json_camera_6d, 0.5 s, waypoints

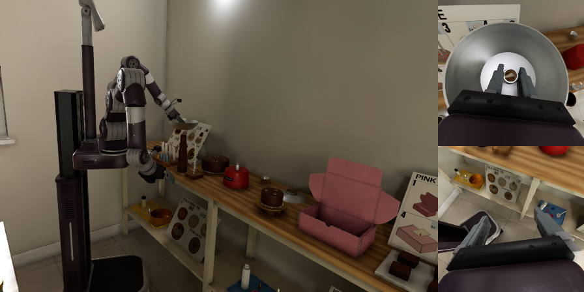R -251 151 1152, 21 51 83, 97 1 -25, 94. L -235 -145 1758, 62 68 38, 31 24 -92, 31. Base. Camera 543, 7 -97 -23
{"right": {"position": [-0.251, 0.151, 1.152], "rotation": [0.137, -0.862, 0.488, 0.967, 0.010, -0.254], "gripper": 0.094}, "left": {"position": [-0.235, -0.145, 1.758], "rotation": [0.720, -0.691, 0.064, 0.308, 0.236, -0.922], "gripper": 0.031}, "base": [0.000, 0.000, 0.000]}

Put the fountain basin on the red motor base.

{"right": {"position": [-0.251, 0.151, 1.152], "rotation": [0.137, -0.861, 0.490, 0.967, 0.010, -0.254], "gripper": 0.094}, "left": {"position": [-0.074, -0.124, 1.624], "rotation": [0.747, -0.624, -0.231, -0.121, 0.213, -0.969], "gripper": 0.000}, "base": [0.000, 0.000, -0.001]}
